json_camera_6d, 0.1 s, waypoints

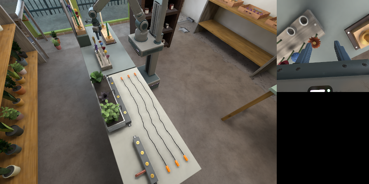R -411 -582 1211, -3 54 84, 9 -83 54, 55. Base. Camera 873, 4 -55 -83
{"arm": {"position": [-0.411, -0.582, 1.211], "rotation": [-0.995, -0.094, 0.024, 0.092, -0.834, 0.544], "gripper": 0.055}, "base": [0.000, 0.000, 0.000]}

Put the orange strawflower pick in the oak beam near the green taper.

{"arm": {"position": [-0.407, -0.560, 1.202], "rotation": [-0.983, -0.169, 0.066, 0.178, -0.820, 0.545], "gripper": 0.055}, "base": [0.000, 0.000, 0.001]}
